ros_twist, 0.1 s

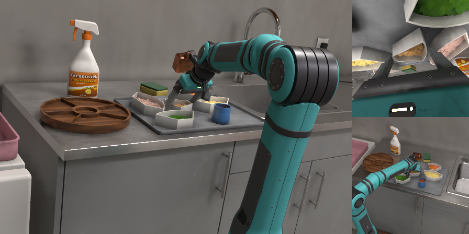R 631 11 48, 54 17 -83, -31 95 0, 96. Camera -862 567 511, 89 -33 -31, -30 -95 14

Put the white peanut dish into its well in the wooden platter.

twist: {linear: {x: 0.009, y: 0.005, z: -0.017}, angular: {x: 0.00, y: 0.00, z: 0.00}}
gripper: {position: 0.096}
